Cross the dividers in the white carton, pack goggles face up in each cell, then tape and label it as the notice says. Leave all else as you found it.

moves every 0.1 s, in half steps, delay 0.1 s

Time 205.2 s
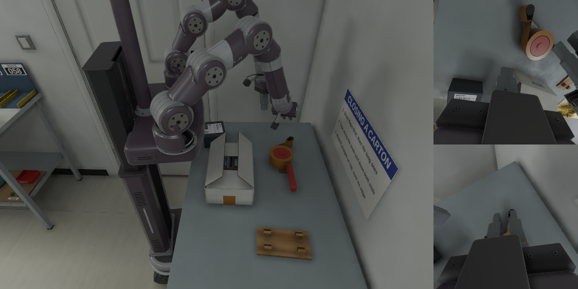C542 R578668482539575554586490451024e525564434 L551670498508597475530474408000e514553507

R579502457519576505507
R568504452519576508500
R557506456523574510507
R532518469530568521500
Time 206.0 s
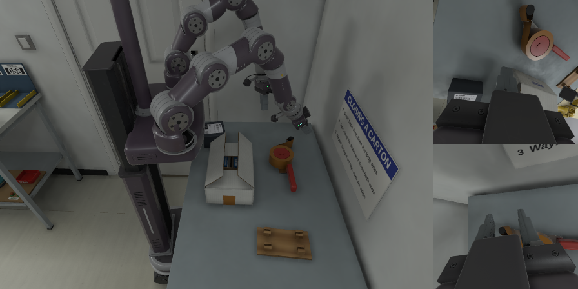C542 R594676470555579528504531405048e528573436 L551670498507597475530474408000e514553507

R471530482508530529500
R474522485504524524500
R475522486503522522500
R471522488502522524503
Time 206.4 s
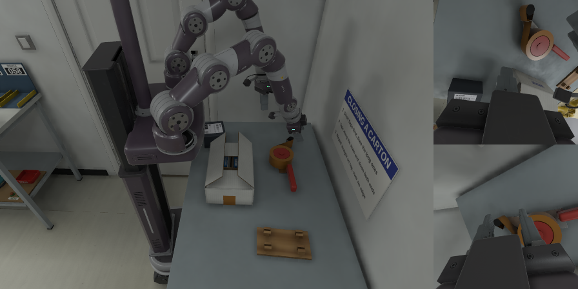C542 R588683467543588522476534409048e529575437 L551670498507597475530474408000e514553507

R462528480499532530500
R450534473499544537500
R446534468496556540500
R447530471495564542500
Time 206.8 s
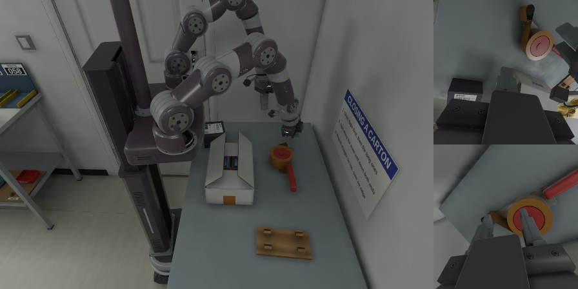C542 R580690463526596513447525419051e530577437 L551670498507597475530474408000e514553507

R455526467490568535500
R465522463485570526500
R478518453478570516500
R487516445470570509500
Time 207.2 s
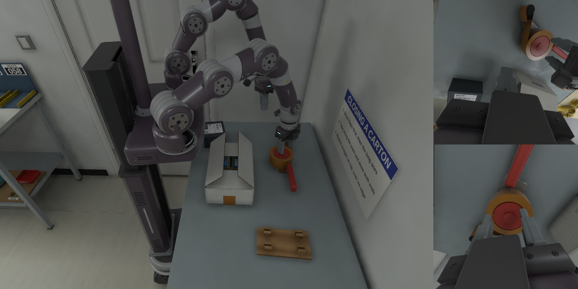C542 R572696456505600497411504454051e532581438 L551670498507597475530474408000e514553507

R501512440466568501500
R514510440463566492500
R516506457473548489500
hold
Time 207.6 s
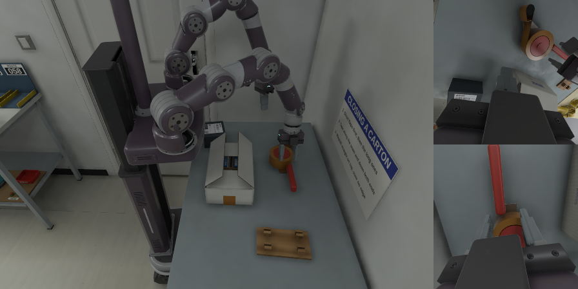C542 R573699444498596473400499501051e534589439 L551670498507597475530474408000e514553507

R501498496497504498500
hold
hold
R501514493500498500500
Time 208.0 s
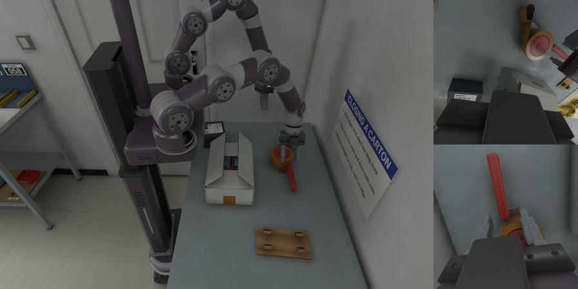C542 R573699443499596471400500505051e534591439 L551670498507597475530474408000e514553507

R504538482
R503552477500498500500
R500552477
R500548480
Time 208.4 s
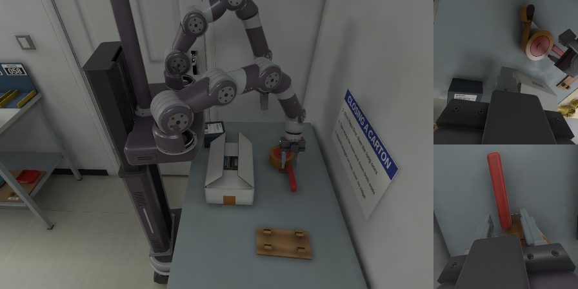C542 R574707440498596470400500504051e536596438 L551670498507597475530474408000e514553507

R498544483
R497528490
R496510495
R498500499
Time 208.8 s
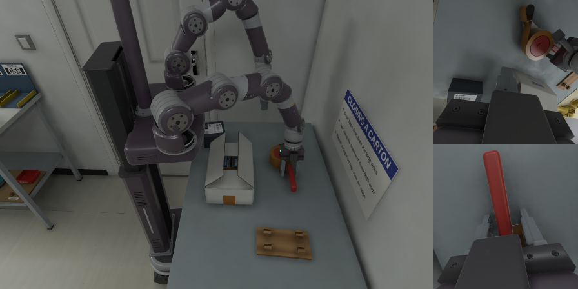C542 R574714437499596470400500504051e537604437 L551670498507597475530474408000e514553507

R498498499500500500460
R498498499500500500460
R498498499500500500460
R498498499500500500490
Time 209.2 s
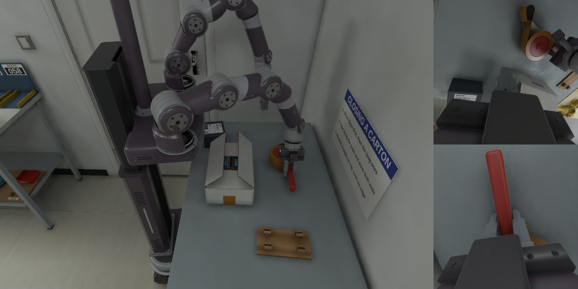C542 R574714437499596470400500504026e537604437 L551670498507597475530474408000e514553507

R498498499500498500490
R498498499500498500490
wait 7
R500498500
hold
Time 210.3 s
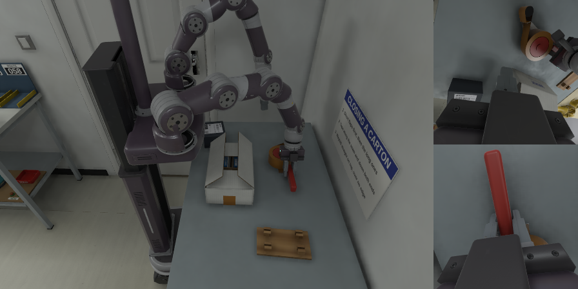C542 R574714437499595470400500504026e537604437 L551670498507597475530474408000e514553507

hold
hold
R498478499 L517498491499520492510
R498456496 L536496483499540484531
R498430483508500499500 L540496481500554477500
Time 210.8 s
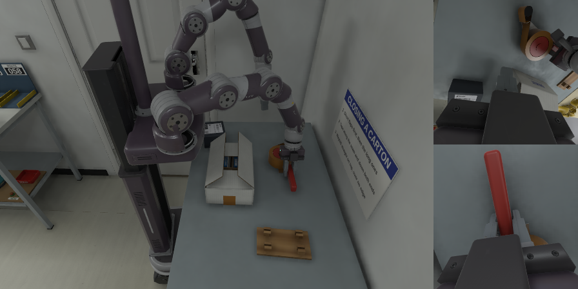C542 R575714437499595470400500504026e537603437 L553670498508596475525474407002e514553506

R493416464513502500500 L536494483502560474525
R490408444517502501500 L531494483502562471500
R488412430519502502500 L531494483502560471518
R487416422520502500500 L529496485502560471500
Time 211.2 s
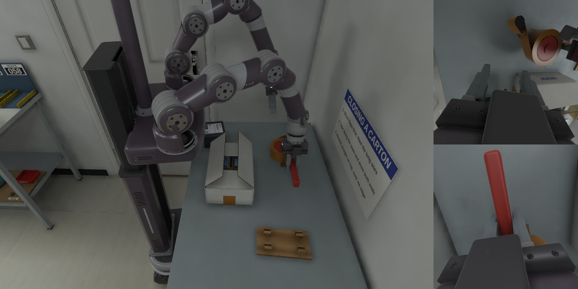C542 R574698431500597477400501503026e537585430 L561669494513595471480474405056e516556505

R488420417518502499500 L531496486505562471505
R488420417518502499500 L534496486506562469500
R489422420520502500500 L535496484506558469500
R490432429517502501500 L538496484507552472500
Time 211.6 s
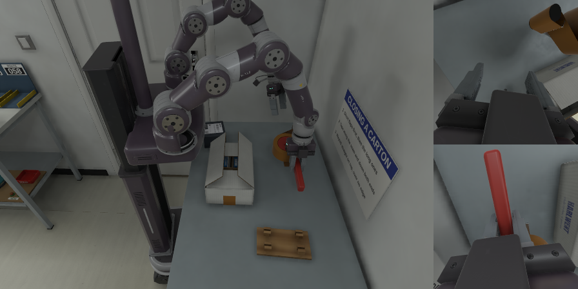C542 R572682414501599490400501504026e533567414 L568669492518593467437485424079e517559505

R493444441514500501500 L539494482506544477500
R494466465510500500500 L527496488504526485500
L508498496501508493500
L499498502
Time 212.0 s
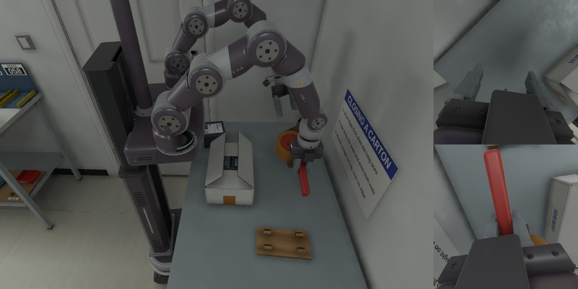C542 R571671402501600500400501503026e528559403 L576668488522591465416499446079e519562504

hold
hold
hold
R497496500504500501500
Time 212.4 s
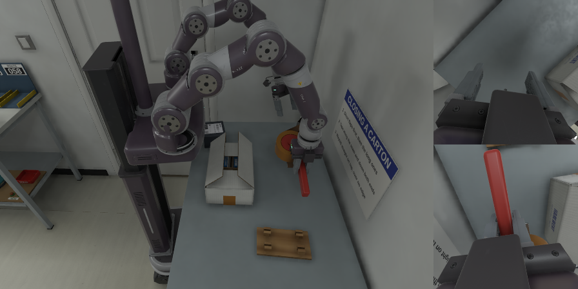C542 R571671402501600499400501504026e528558403 L576668489523591464416500446079e519562504

L497500500
hold
hold
hold
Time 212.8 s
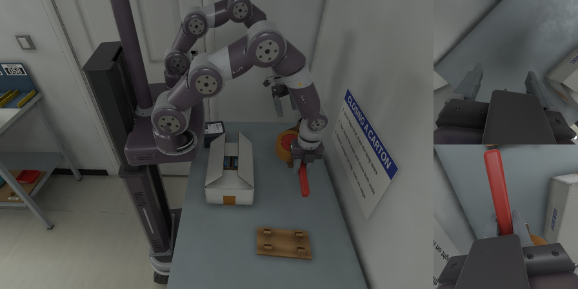C542 R571671402500600501400500504026e528559402 L576668489523591464416500446079e519562504

B498501497
B491505489
R497494500 B481510477
B471516464
B463521453
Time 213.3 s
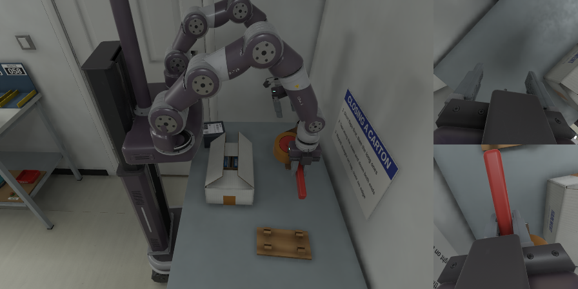C542 R567672400500600501400500507026e523558401 L575669486521591464414500449079e517562503

B455526444
B449531435
B444534429
B442535426
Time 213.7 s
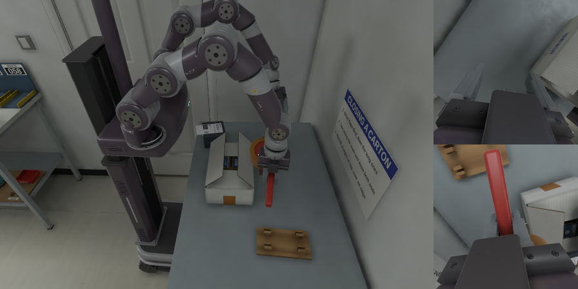C542 R538671391500600501403500522026e496558400 L559668475516591461407500463079e506562502

B440537423
B441536424
B442535426
B447532432
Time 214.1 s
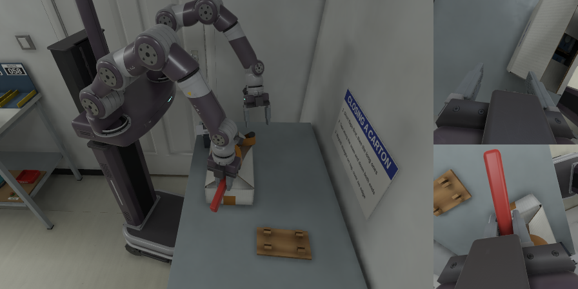C542 R498671388501600501410500543026e459559405 L537668465507591458401500484079e491562502

B452529438
B458525446
B467519457
L500498500 B475514468
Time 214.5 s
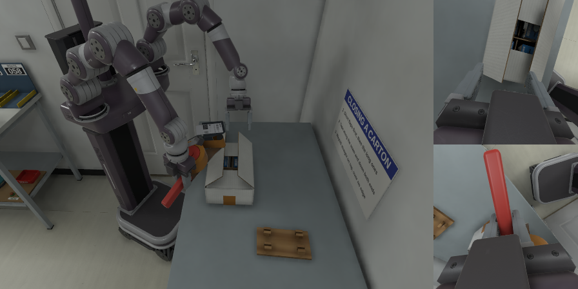C542 R465671391501600500419501559026e430559415 L518668460499591458400500502079e480563505

B485509481
hold
hold
hold
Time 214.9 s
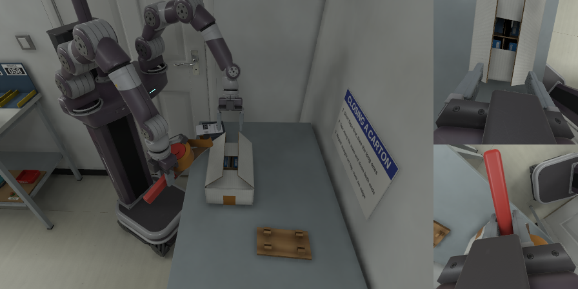C542 R454671394501600500423501564026e421559420 L511668460497590458400500509079e476562506

hold
hold
hold
hold
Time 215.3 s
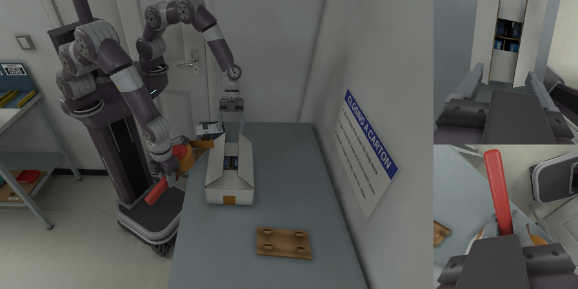C542 R455671393501600500423500564026e421559420 L512668459497591458400500508079e475562506

hold
hold
hold
R520470480491496488500 L500518500500498500505
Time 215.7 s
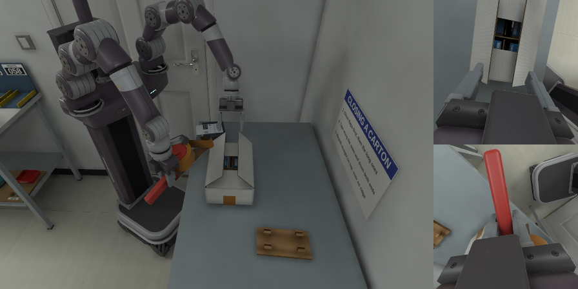C542 R455671394501600500423500564026e421559420 L512668459497591458400500508079e476562506

R546444457481492475500 L503540500500498500485
R569432434471490465500 L503550500
R581436419464488459500 L502550501500500500460
R587444405458484457500 L499548502500500500477
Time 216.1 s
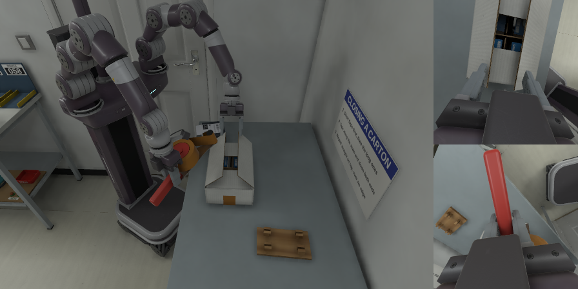C542 R463663386515598488421519559026e418555421 L512675459497591458400500508064e478568505

R588452396452482455500 L499548502500500500490
R584464393446484455500 L499544502500500500492
R576470392442486457500 L499538502
R575476401439486458500 L499532502
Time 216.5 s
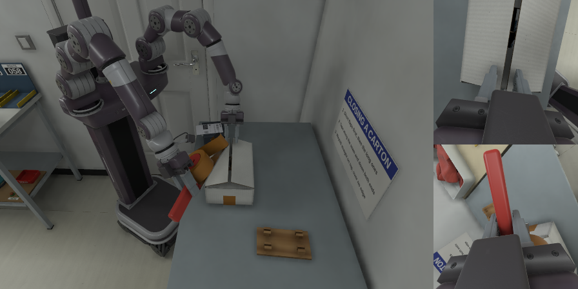C542 R481654363545580460428559536026e418558418 L512685459496591458400499508033e481575503

R563486407437486461500 L498530503
R555496429435480462500
R557502456437474464500 L496508502
R556506490441466465500
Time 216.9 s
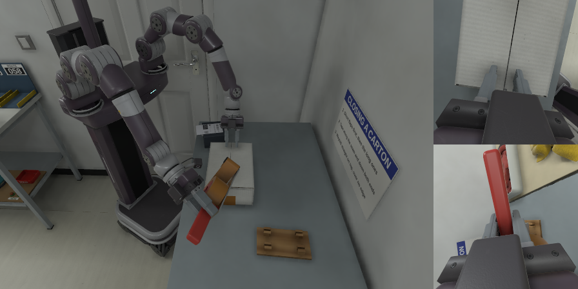C542 R495651344568540438447584496026e424575410 L513690459496591458400500508033e482579503

R551508517443460469500
R541512542442458470500
R533520556442460473500
R524546567452462480500
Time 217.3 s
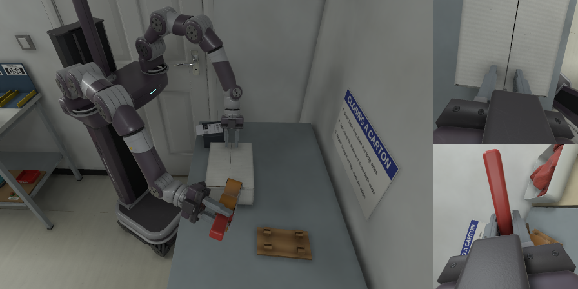C542 R506653345587497450473582449026e426600403 L513690459496591458400500508033e482579503

R517572566462466490500
R507574546478480496500
R500558520491492498500
R498532509
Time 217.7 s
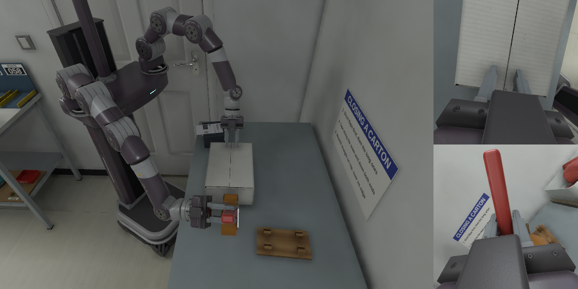C542 R510666355594478473494565424026e424626404 L513690459496591458400500508033e482579503

hold
hold
R499496502
hold
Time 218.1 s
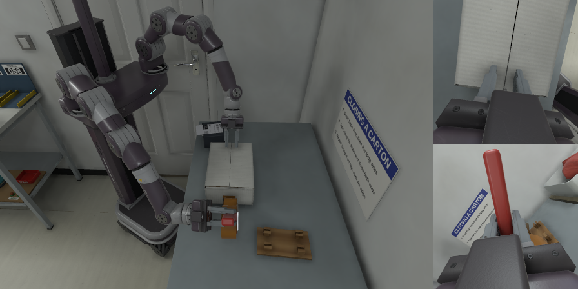C542 R510670356594478474495565424026e423632405 L513690459496591458400500508033e482579503

L498506503
L498510503
L498510503
hold
hold
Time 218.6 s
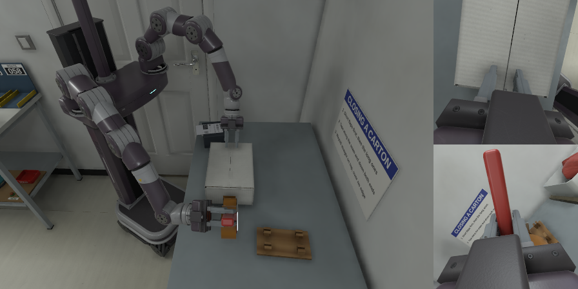C542 R510670356594478474495565424026e423632405 L513690459497591458400500508033e482580503

R500498503500500500500 L498510503
R502498507
R505498509497500500500 L498512503
R507498511
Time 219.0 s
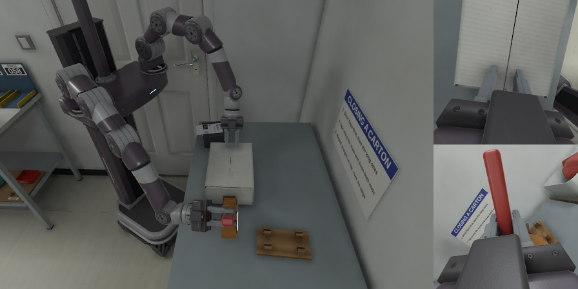C542 R510670357594478474495564424026e423633405 L513690459497591458400500508033e482580503

R506498512497500500500
R503498512
R503498512
R502496514
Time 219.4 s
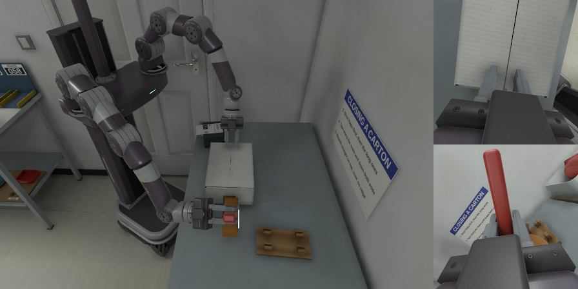C542 R511671359594477475494562422026e424633406 L513690459497590458400500508033e482580503

R500496513
R501496511
R500496503500500500500
R502496501503498500500
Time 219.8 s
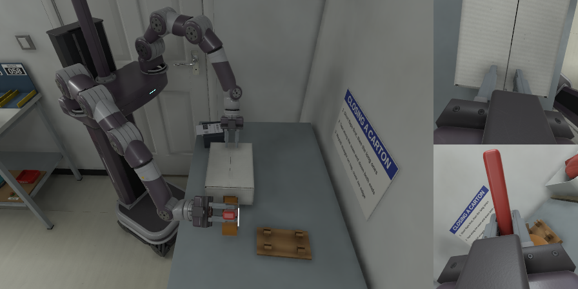C542 R511670360594477475494561421026e425631406 L513690459497591458400500508033e482580503

hold
hold
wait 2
R501494508502500497500
R502488514
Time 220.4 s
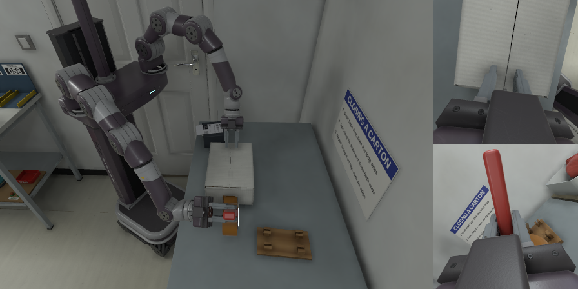C542 R511670360594477475494562422026e425631406 L513690459497591458400500508033e482580503

R502480514
R503470510507498498500
R501464508 L498512503500500500500
R501460508
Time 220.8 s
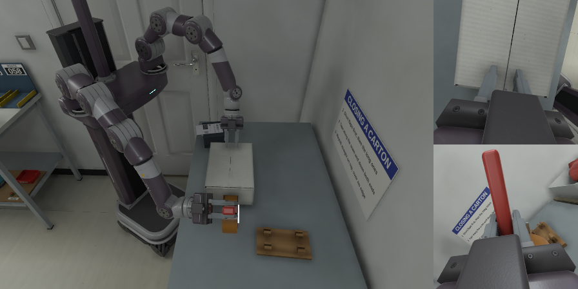C542 R511666361594476475495561421027e426628406 L513690459497591458400500508033e482580503

R503454515500498500500
R505448526490498500500
R505446542479498501500
R505446552470498502500
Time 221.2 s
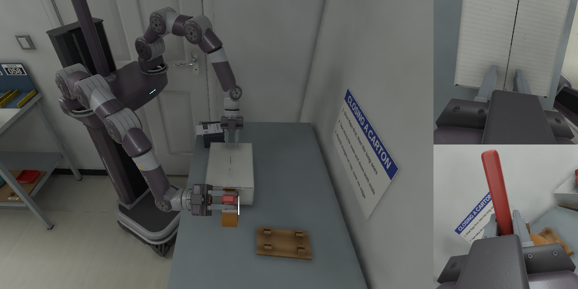C542 R511657364594475477494555417027e427618405 L513690459497591458400500508033e482580503

R506448561466498501500
R508454565464498500500
R507458569464498500500
R506464571466498501500
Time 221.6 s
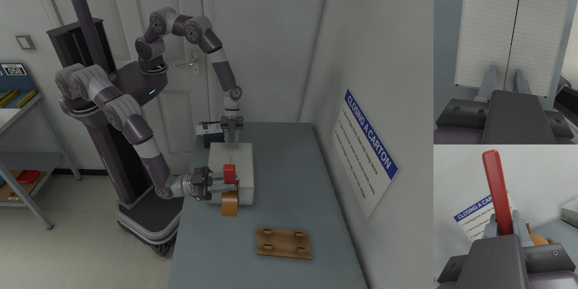C542 R512648376595472485493529405027e429607408 L513690459497590458400500508033e482580503

R507468572467498500500
R506474573466498501500
R507478576466496501500
R507484576466496501500
